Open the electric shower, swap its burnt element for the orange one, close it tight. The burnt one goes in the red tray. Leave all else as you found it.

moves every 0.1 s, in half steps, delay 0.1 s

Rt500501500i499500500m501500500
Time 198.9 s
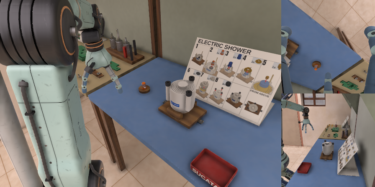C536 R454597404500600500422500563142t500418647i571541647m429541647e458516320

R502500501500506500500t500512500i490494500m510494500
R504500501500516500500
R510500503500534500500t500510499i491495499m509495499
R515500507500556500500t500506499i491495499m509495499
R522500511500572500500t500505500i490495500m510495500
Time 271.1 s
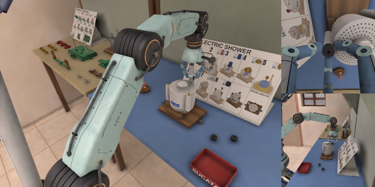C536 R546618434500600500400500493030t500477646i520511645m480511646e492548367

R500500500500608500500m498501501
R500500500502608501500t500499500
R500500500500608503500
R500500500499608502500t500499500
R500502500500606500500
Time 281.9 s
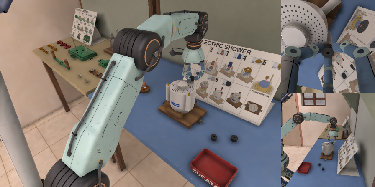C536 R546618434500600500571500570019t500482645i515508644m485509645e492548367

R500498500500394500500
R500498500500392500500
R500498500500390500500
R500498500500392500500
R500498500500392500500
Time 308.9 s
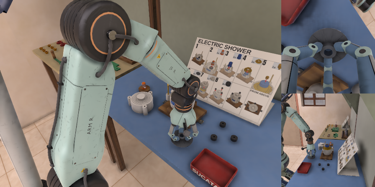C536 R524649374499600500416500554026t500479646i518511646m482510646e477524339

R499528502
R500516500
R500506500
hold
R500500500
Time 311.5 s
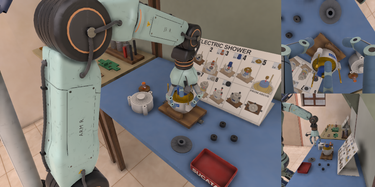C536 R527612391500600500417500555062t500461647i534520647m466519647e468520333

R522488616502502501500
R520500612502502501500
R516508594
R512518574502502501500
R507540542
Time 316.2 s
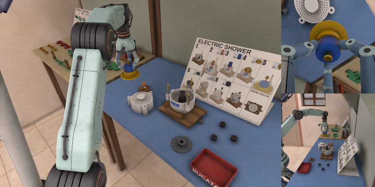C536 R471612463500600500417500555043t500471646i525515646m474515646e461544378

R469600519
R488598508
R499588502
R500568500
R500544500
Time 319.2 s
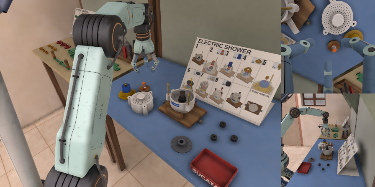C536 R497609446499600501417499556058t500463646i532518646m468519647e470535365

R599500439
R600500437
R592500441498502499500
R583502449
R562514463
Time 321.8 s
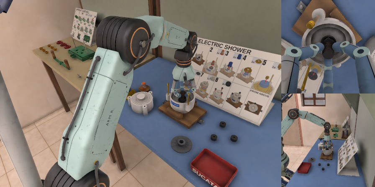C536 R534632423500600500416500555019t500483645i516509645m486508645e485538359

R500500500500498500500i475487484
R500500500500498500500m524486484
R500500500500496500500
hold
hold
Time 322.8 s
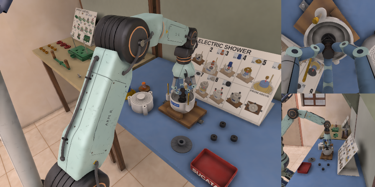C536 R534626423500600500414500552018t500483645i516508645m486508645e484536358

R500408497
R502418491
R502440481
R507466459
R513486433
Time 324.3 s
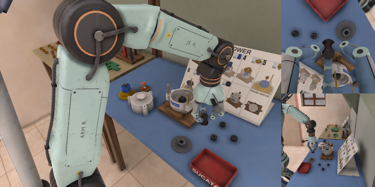C536 R543621368499600501414499552018t500483645i515508645m486508645e474521333

R517576410
R516564417
R511542439
R506520461
R502506481
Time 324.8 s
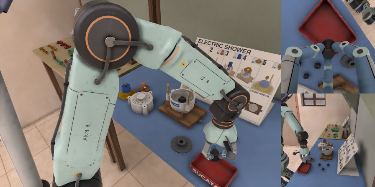C536 R546640346499600501414499552018t500483645i515508645m486508645e481523331

hold
Rt500517491m525487483
hold
hold
R497508500
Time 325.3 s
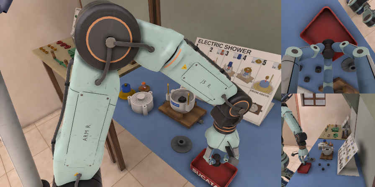C536 R547640343500600500415500552018t500483645i516508645m486508645e481523330

R494518501
R494532501
R497540500
R499536502
R500524500
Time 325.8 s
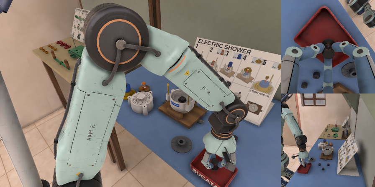C536 R546648343500600500414500552018t500483645i516508645m486508645e484525331

R500516500
R500510500
hold
hold
R500500500500498500500t500513494i480491489m519489488
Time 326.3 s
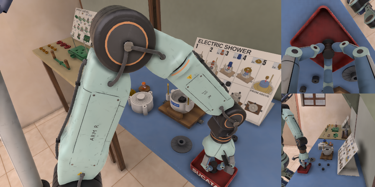C536 R546651343500600500414500552018t500483645i516508645m486508645e487526332

Rt500505498i493497497m507496497
R500500500500498500500t500499500i501500500m499501500
Rt500497500i503501500m498502500
Rt500495500i504502500m496502500
Rt500492500i506504500m492504500
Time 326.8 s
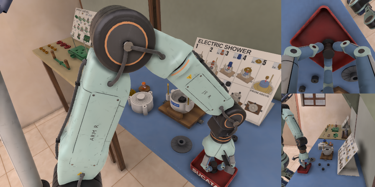C536 R546651343500600500414500551023t500480646i518509646m484509646e487526332

R500498500t500494501
R500488500i503503501m496503501
R500472500
R499448502
R496426507
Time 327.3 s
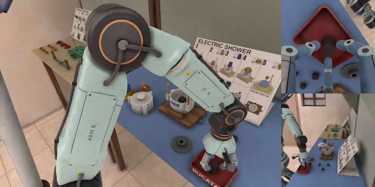C536 R546646343500600500414500550038t500474646i524513647m477514647e485525332

R488410527
R479406548
R471410564t500499500
R466416576
R462424585
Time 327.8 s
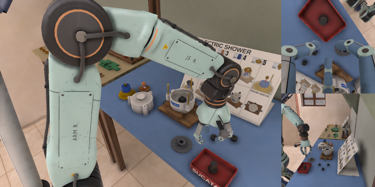C536 R541622355500600500414500551038t500473647i524514647m477514647e470519329

R459436591
R459454598
R456474601
R454490604
R452498606
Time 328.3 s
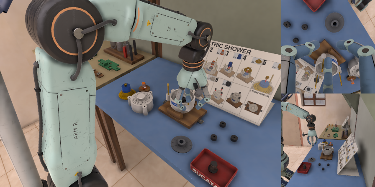C536 R530609381500600499414501550038t500473647i524514647m477514647e465518330

R455502605
R455504605
R454504604
R455502603
R454502604
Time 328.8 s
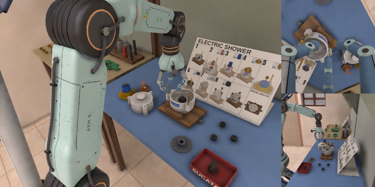C536 R517609409500600499414501550038t500473647i524514647m477514647e470522340

R452504606
R455508603
R455516603
R456534598
R456552595
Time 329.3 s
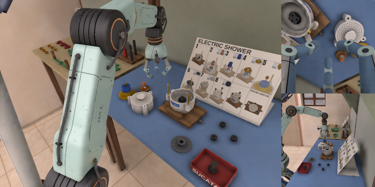C536 R505611437500600499414500550038t500473647i524514647m477514647e472531358

R459568591503500500500
R462578588
R463582583
R464580582
R465570580
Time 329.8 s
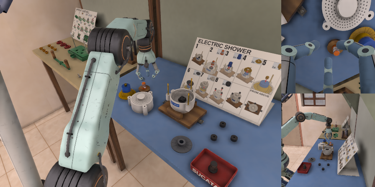C536 R495630462500600499414500550038t500473647i524514647m477514647e472549379

R467558571
R477538553
R485518534
R493506515
R498502506
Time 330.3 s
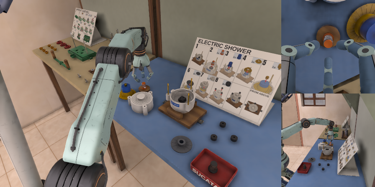C536 R488640477500600500414500550038t500473647i524514647m477514647e469568393

hold
hold
R500500500500514500500
R501500498500532500500
R501500498500556500500
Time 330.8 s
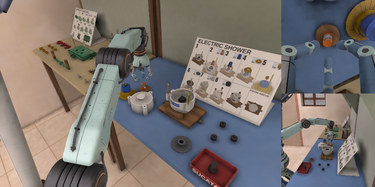C536 R488641477500600500418500557038t500473647i524514647m477514647e469569393

R500500500500580500500
R500502500500592500500
R500502500500596500500
R501502498502598501500
R501504498502600501500
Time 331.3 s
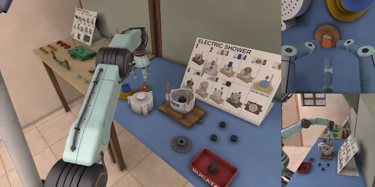C536 R488641477500600500483500599038t500473647i524514647m477514647e469569393

R501504498500598500500
R501502498500598500500
R500502497500600500500
R501504498500598500500
R501504498500600500500
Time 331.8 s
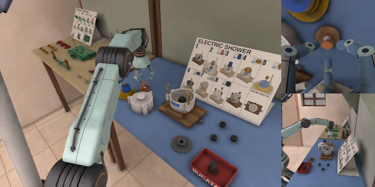C536 R489642476500600500570500571038t500473647i524514647m477514647e469568393

R501504498502598501500
R500504500502598501500
R500506500500598500500
R500506500500594500500
R498508499500584500500
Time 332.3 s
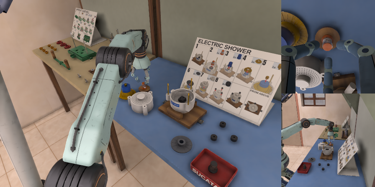C536 R489643476500600500599500486038t500473647i524514647m477514647e469568393

R500516497500562500500
R500528500500538500500
R502530501500518500500
R500526500
R500514500
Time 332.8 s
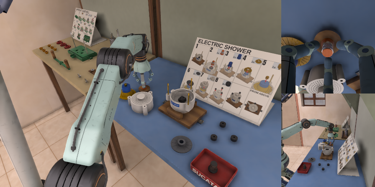C536 R489649476500600500585500447038t500473647i524514647m477514647e470570393

hold
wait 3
Rt500512500i490494500m510494500
hold
R497500500500498500500t500506500i495497500m505497500
R497500500500496500500t500505497i492495496m508495496
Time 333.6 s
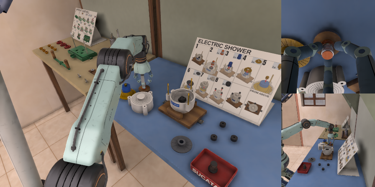C536 R489650476500600500585500447023t500481647i517510647m483510647e470570393

Rt500512493i483490489m517490489
R500500500500498500500t500520489i475486483m525485482
Rm525486483
hold
hold
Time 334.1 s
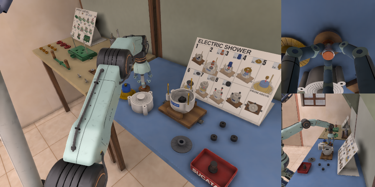C536 R489650476500600500586500449018t500484645i515508646m486509646e469570393

R500490500
R501476498
R504458495502496501500
R512442489499492502500
R526424472499484502500
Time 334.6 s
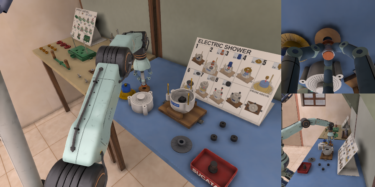C536 R489643475500600501587501451018t500484645i515508646m486509646e470568392

R540412455500474500500
R552410439500468500500
R557416433500468500500
R560420433498468499500
R561420431498468499500
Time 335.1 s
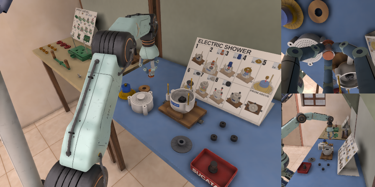C536 R502620461500600501597501475018t500484645i515508646m486509646e473551380

R565426427497468500500
R566436422497468500500
R571456419500468500500
R573476417500470500500
R571490419497470500500
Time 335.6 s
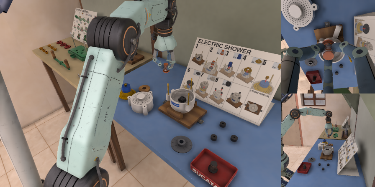C536 R520604439499600501600500506018t500484645i515508646m486509646e478538365

R565500427497470500500
R551514444498472499500
R534528461498476499500
R516554480498486499500
R506576492
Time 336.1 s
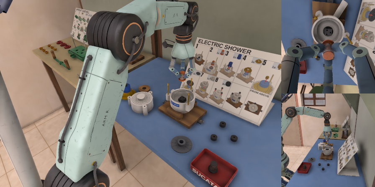C536 R533608423499600500595501530018t500484645i515508646m486509646e481533356

R501580498
R500574500500500500500
R499552502
R499530502
R500514500
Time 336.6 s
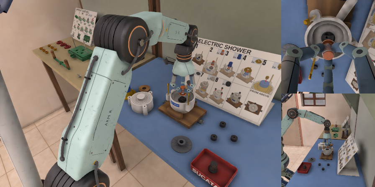C536 R533626423499600500595501531018t500484645i515508646m486509646e484536358

hold
hold
hold
R498500499500498500500
Ri475488484m524485484
R499502502500498500500
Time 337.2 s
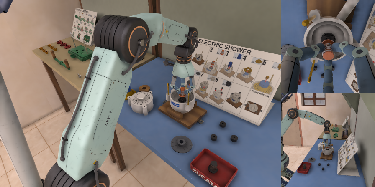C536 R533627423499600500595501532018t500484645i515508646m486509646e484536358

R499508502
R500510500
R500510500
R500510500
R500510500
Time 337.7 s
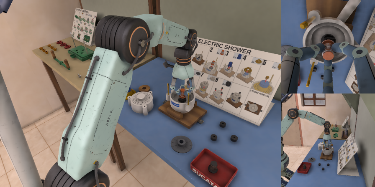C536 R533630423499600500595501532018t500484645i515508645m485508646e484537359

R500510500
R500512500
R500510500
R500508500
hold
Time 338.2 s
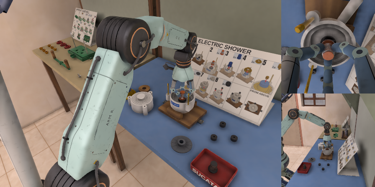C536 R533632423499600500595501532018t500484645i515508645m485508646e485538360

hold
R500502500500498500500t500510495i487493493m513493493
R500500500t500499500i499500500m501500500
R500500500500498500500t500498500i502501500m498501500
Rt500496500i503502500m497502500
Rt500494500i505503500m495503500
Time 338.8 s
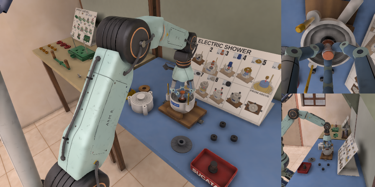C536 R533632423500600500594500534021t500482646i516509646m483509646e485538360

Rt500494500i506503500m494504500
R500498500t500494501i506503501m494504501
R500486500t500484501i514508501m487508501
R500468500m488507500
R501442498
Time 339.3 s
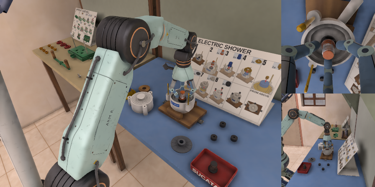C536 R533631423500600500594500534043t500470647i525514647m474515647e484537359

R500420500
R496418502
R491430505
R473452517500498500500
R452478530500496500500
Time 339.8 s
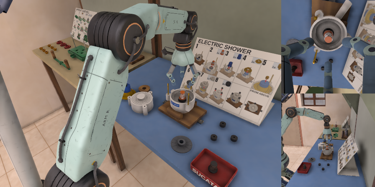C536 R532612424500600500594500534063t500460647i534519647m466520646e481534356

R426492546500496500500
R410498556500496500500
R402500562500496500500
R400500563500496500500
R398504561
